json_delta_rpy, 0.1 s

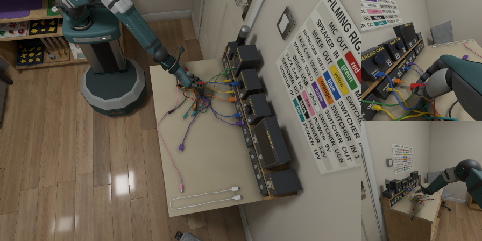R 547 587 108, 1 84 -55, 100 -1 0, 2, tips 15 34 125, 16 57 126, 6 45 63. Base. Camera 1084 373 996, -37 9 -92, 15 99 4

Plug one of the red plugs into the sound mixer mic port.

{"arm": {"position": {"x": -13.9, "y": 4.3, "z": 4.0}, "rotation": {"roll": 0.2, "pitch": 3.3, "yaw": -0.5}, "grip": 0.00}}
